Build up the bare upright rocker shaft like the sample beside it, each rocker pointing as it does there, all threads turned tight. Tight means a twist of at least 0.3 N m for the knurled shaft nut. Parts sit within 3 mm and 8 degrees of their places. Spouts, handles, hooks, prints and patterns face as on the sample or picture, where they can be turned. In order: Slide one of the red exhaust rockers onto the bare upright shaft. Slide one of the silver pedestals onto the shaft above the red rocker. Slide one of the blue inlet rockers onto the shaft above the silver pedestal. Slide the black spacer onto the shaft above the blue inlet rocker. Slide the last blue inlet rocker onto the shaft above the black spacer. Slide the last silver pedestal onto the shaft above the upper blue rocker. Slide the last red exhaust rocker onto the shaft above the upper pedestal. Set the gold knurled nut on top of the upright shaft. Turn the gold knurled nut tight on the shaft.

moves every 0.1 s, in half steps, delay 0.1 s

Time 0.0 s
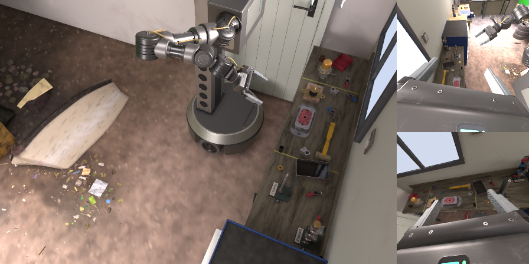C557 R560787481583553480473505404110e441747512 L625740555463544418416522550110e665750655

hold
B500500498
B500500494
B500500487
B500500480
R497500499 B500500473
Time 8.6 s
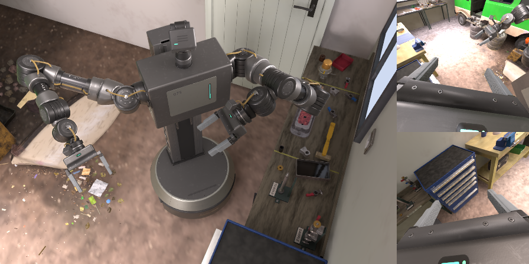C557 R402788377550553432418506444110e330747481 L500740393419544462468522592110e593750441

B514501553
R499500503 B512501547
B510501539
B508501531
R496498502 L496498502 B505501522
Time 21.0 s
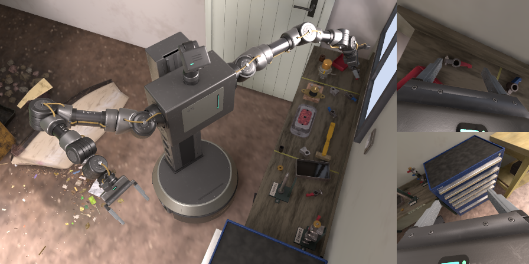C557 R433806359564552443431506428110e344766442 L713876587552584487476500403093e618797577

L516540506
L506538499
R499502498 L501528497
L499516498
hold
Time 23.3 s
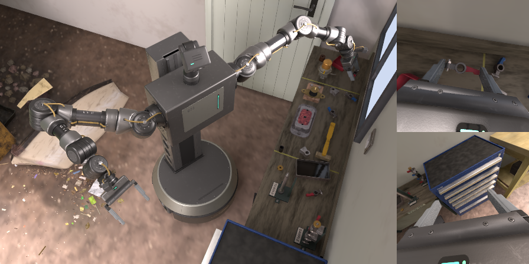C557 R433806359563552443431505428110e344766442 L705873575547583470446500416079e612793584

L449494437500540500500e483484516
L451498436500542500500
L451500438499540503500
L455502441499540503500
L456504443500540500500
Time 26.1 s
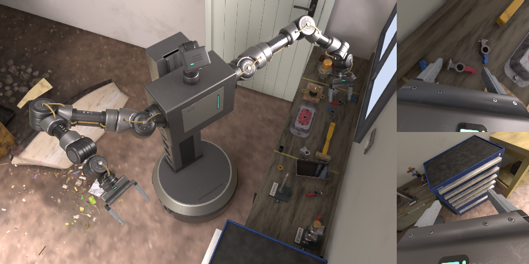C557 R433806359564552443431506428110e344766442 L678879538506583445401500490092e615789581

L502494499497462499460
L502494499497462499460
L501494497497462499473
L501496497497462499500
L500496500499462498500
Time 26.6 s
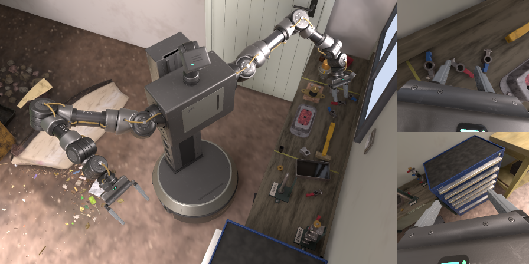C557 R433806359564553443431506428110e344766442 L679877537523582448409499458049e608787588

L499498498499462498500
L499496498497462499500
L499496498497462497500
L500496500498462496500
L500496500498462496500e490506511
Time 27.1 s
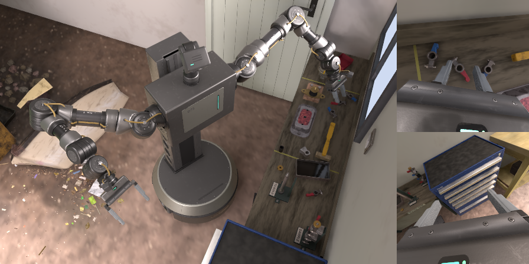C557 R433806359564553443431506428110e344766442 L679876537541581458429500430049e603785592

L499496498497462497500
L497496499497462497500
L497496499498462496500
L498496501498462496500
L498496501498462494500
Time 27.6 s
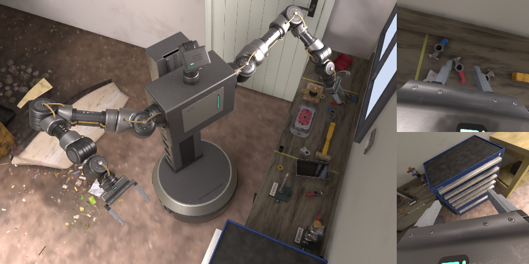C557 R433806359564552443431506428110e344766442 L678875537556578473457500410049e602786594

L496496502499462494500
L498496501499462494500
L499498503499462494500
L499500503500466496500
L499500503500472496500
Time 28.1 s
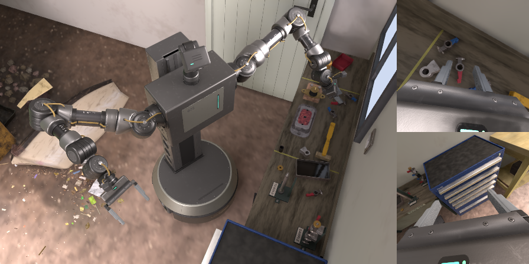C557 R433806359564552443431505428110e344766442 L678874537565575491487499401049e606788590

L500500500501482497500
hold
L500500500500496500500
hold
hold
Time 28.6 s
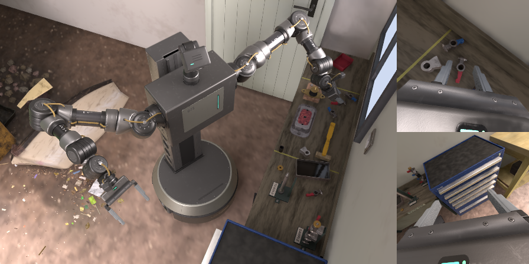C557 R433806359564553443431506428110e344766442 L678874538568573503504500400049e609790587

hold
L503514503
L508528503500498500500
L510540502500496500500
L512544502
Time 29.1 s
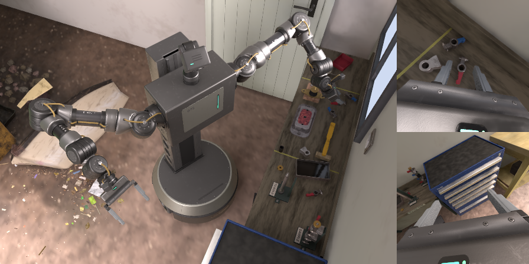C557 R433806359564552443431506428110e344766442 L679878538568573504506500400049e610791586

L509538500
L507528501
L503514501
hold
hold
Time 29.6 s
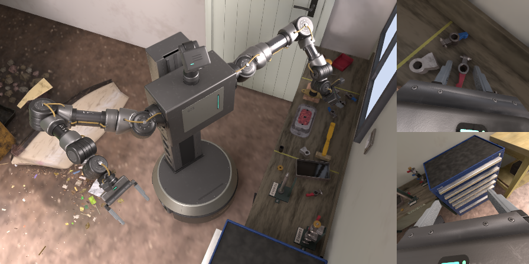C557 R433806359564552443431506428110e344766442 L681885538568573505507500400049e614793582

L500498500500500500469
hold
L500500500
hold
hold
hold
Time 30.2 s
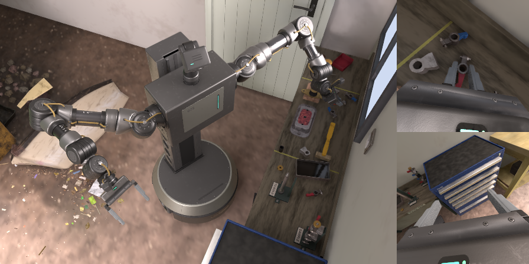C557 R433806359564552443431506428110e344766442 L681885538568573505507500400025e614793582

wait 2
L500484500
L498466496500502500500
L492450482500514500500e480490524
L482444464500526500500
L470448446499534498500
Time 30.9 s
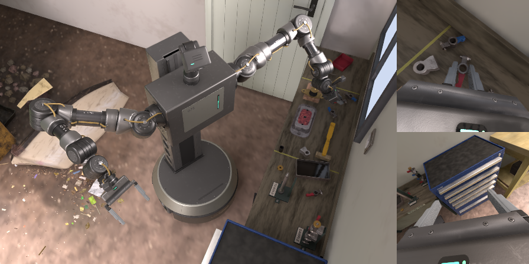C557 R434806359564553443431505428110e344766442 L680880537568574502503500400025e611792585

L462454432499538498500
L456462423500538500500
L454462420500538500500
L452466420500538500500
L450468419498540501500
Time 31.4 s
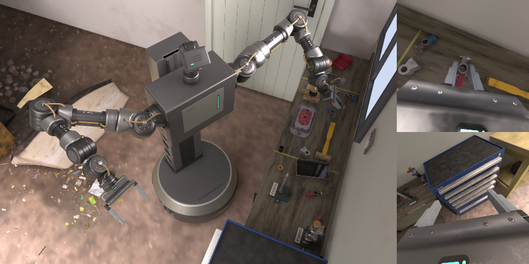C557 R433806359563553443431505428110e344766442 L670868520565573480471500404025e608789589

L447470418498540501500e506510498
L444468417500538500500
L443470420500538500500
L440472417500538500500
L441470419500538500500
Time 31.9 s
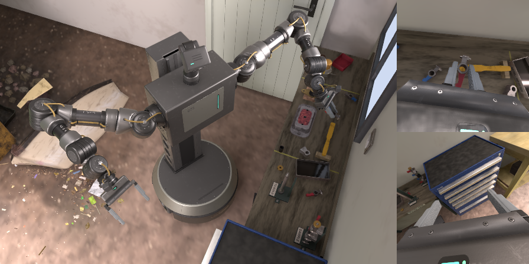C557 R433806359563553443431505428110e344766442 L656860499554573459440500420025e610790587

L439470420500540500500
L437470421498540501500
L435472421498538501500
L434472424500538500500
L432470425500538500500
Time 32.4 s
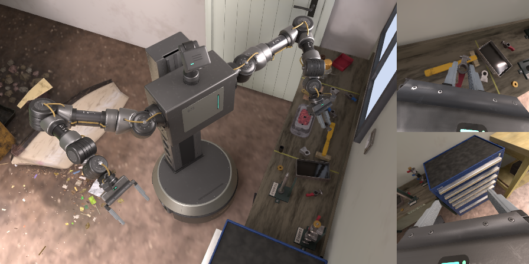C557 R433806359564552443431505428110e344766442 L642853480539573444418500443025e616793579

L432470425500538500500
L430470426500538500500
L429472426500538500500
L425470428498538501500
L422470427498538501500
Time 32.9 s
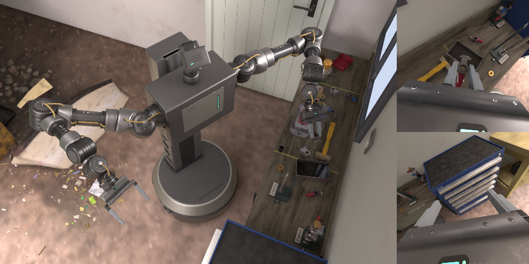C557 R433806359563553443431505428110e344766442 L622845458515573434403500477025e626797563

L421468428500538500500e533502411
L418466427500540500500e529492402
L416466427500538500500
L415468430500536500500
L413466431500534500500
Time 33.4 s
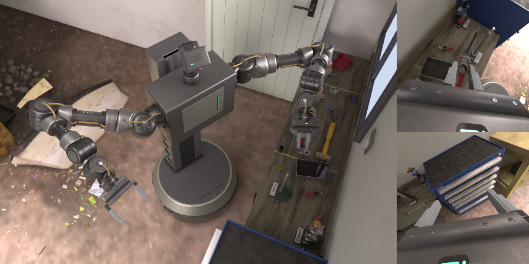C557 R433806359563553443431505428110e344766442 L601837439492573433401500512025e634797539

L419468435500532500500
L426470441498528501500
L446478456498520501500
L464484472500512500500
L482490488500506500500
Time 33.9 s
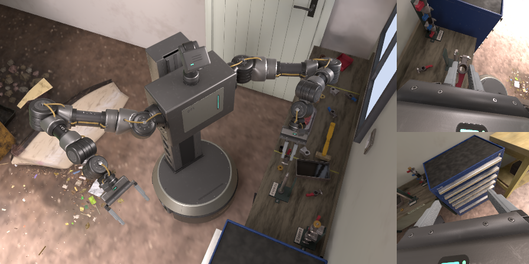C557 R433806359563553443431506428110e344766442 L582830423475573437407500538025e635795514

L491496495
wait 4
L500498500
hold
hold
L505500487
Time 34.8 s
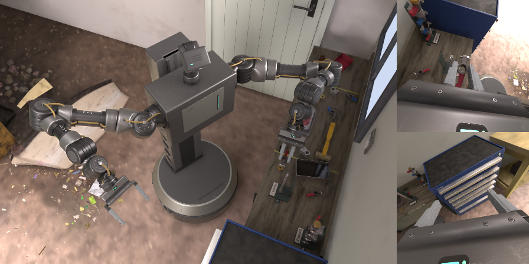C557 R433806359564552443431506428110e344766442 L579829421473573438408500540025e634794510

L510502472
L513504459
L514506452
L512514458500498500500
L510520467
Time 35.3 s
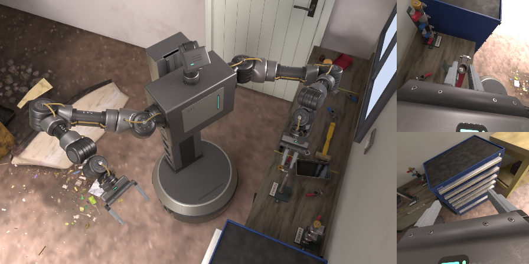C557 R433806359564553443431506428110e344766442 L582830414473573438408500540025e634796505

L506524484
L503526497
L499528503
L498526501
L500530500e501514506
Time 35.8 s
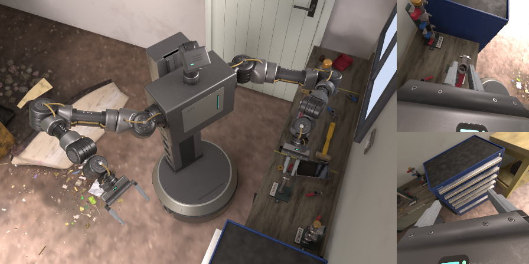C557 R433806359564553443431506428110e344766442 L583837409473574438408500539025e633800502

L500534500e501516506
L501552502e500530509
L500562500e497542508
L500568500e498542512
L501572502
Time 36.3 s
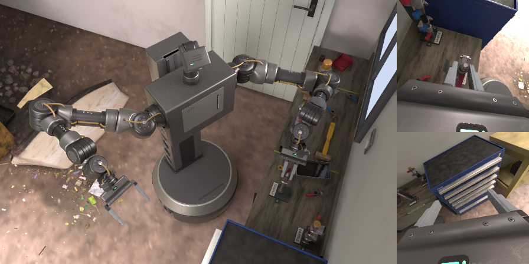C557 R433806359563553443431506428110e344766442 L583848409473574438408500539025e633807504

L501572502
L500568500
L500570500
L500568500
L500562500
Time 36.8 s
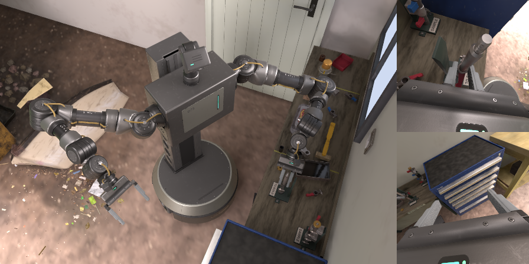C557 R433806359564553443431505428110e344766442 L583867409473573438408500539025e631818506

L501552502
L501536502
L500524500500500500512
L500510500
hold
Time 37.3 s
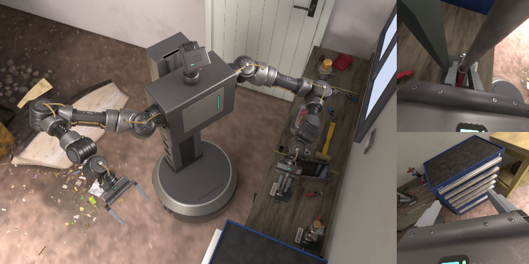C557 R433806359564553443431506428110e344766442 L583879409473573437408500539030e629826508

hold
hold
hold
L505488511
L510476522
L519462538500496500500
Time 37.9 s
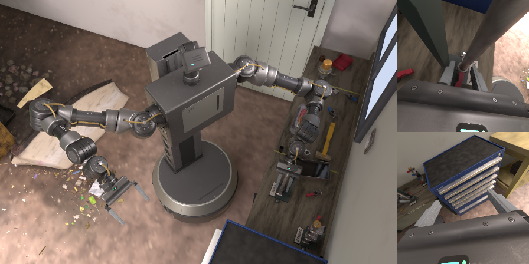C557 R433806359564553443431506428110e344766442 L584878411473573438408500539037e630826509

L525458552500492500500
L542462571500488500500
L551472582501484502516
L560480592501480502500
L561488591500478500500
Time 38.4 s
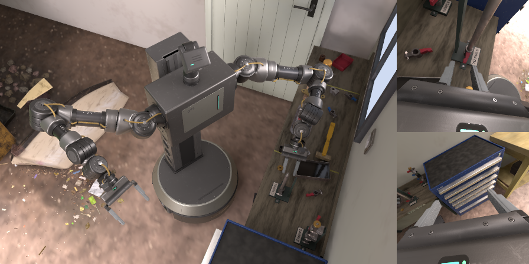C557 R433806359564552443431506428110e344766442 L593869427480574435404500530045e633818526

L562492593500478500500
L560496594500480500500
L562498593500480500500
L562498593500478500500
L562498593500478500500
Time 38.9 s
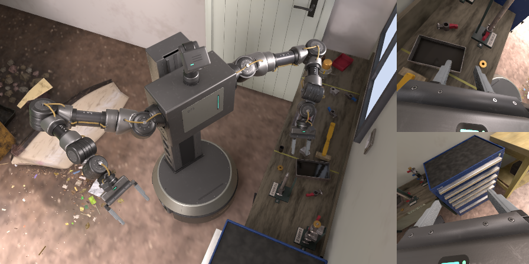C557 R433806359564552443431506428110e344766442 L608867449491573433401500512053e628808556

L562500593502480499500
L562502593502480499500
L560502594503480501500
L562502597503480501500e450444565
L561502595500480500500e450456555
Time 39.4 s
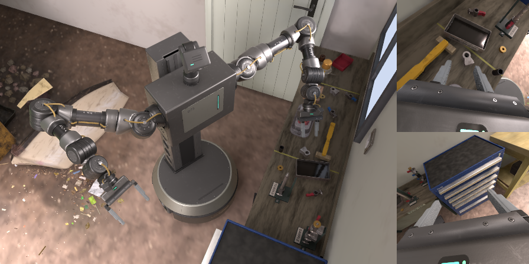C557 R433806359564552443431506428110e344766442 L626868477505575434400500492053e617792578

L561502595500478500500
L559504594503480501500
L560504594504480500500
L561504595502480499500
L562504597502480499500
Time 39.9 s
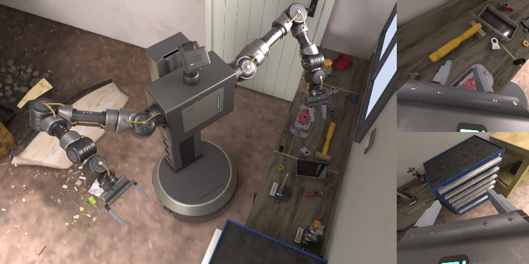C557 R433806359564552443431506428110e344766442 L640868499516575436403499476053e605781590

L559504596503480501500
L558504597503480501500e475488517
L558504597503480501500e479494516
L559504596504480500500e485496511
L557506595505480502500e492498506
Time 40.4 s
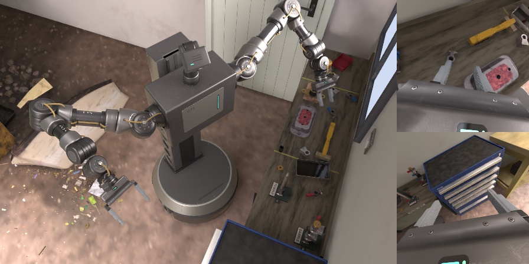C557 R433806359564552443431506428110e344766442 L655869525526577441409499458053e597776595

L558508597503480503500e493502505
L556508598503482501500
L554510594504482500500
L548512584505484502500
L533514562503488501500
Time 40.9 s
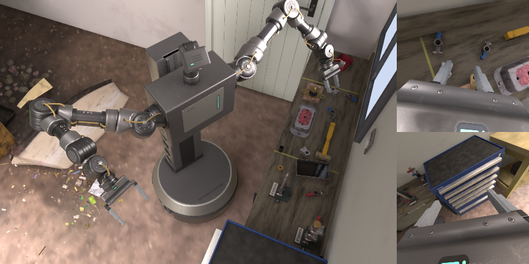C557 R433806359564552443431506428110e344766442 L671871552535579450418500442053e596776596

L520514537502492499500
L510510518
L505504507
hold
L500500500
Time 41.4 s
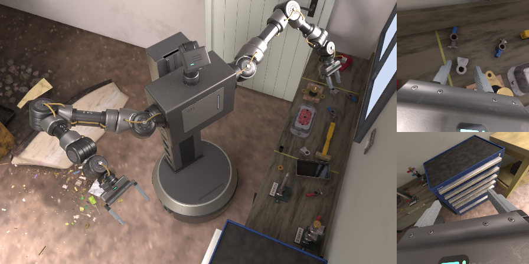C557 R433806359564552443431506428110e344766442 L675874559537580452421500439053e598778596

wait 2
L500514500500498500500
L501528497501496502500
L501540497501496502500
L500546500500496500500
L500540500
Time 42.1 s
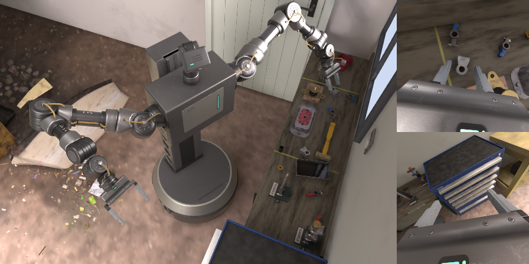C557 R433806359564552443431506428110e344766442 L675878559537580453422500437053e599781595

L500528500
L500514500
hold
hold
L499500498500500500470
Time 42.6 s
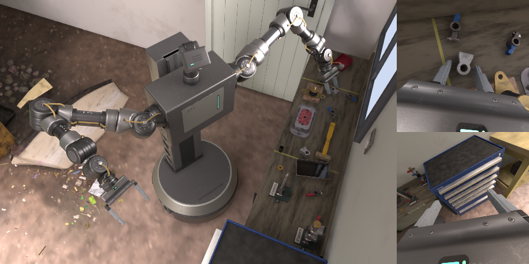C557 R433806359564553443431506428110e344766442 L675885559538580454423500436053e602785594

hold
L500500500
hold
hold
hold
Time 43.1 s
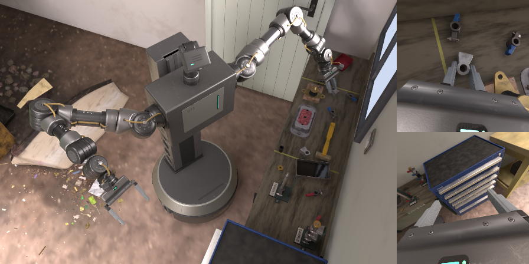C557 R433806359564552443431506428110e344766442 L675885559538580454423500436029e602785594

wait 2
L500484500
L498466494e483484512
L491452474
L482448444
L473456418
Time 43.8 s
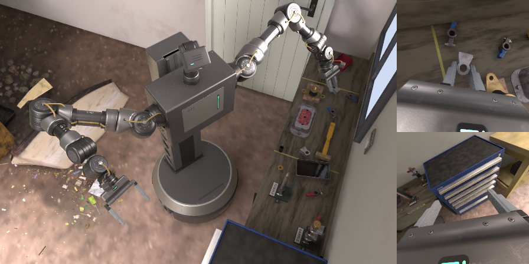C557 R433806359563552443431505428110e344766442 L675880557538580454423500436028e599782595

L468470402498500501500
L467478394
L467482394
L466484393e519512488
L464486393e525520483
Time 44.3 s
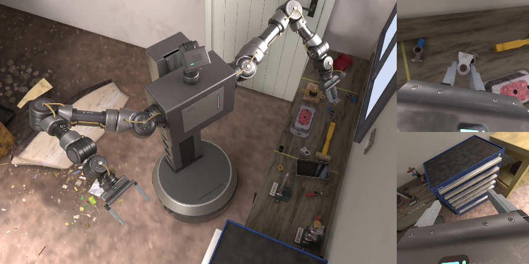C557 R433806359563552443431505428110e344766442 L666871530538580454423499436028e599778594

L464486393e530522478
L464486393
L463488396
L463488396
L463488394
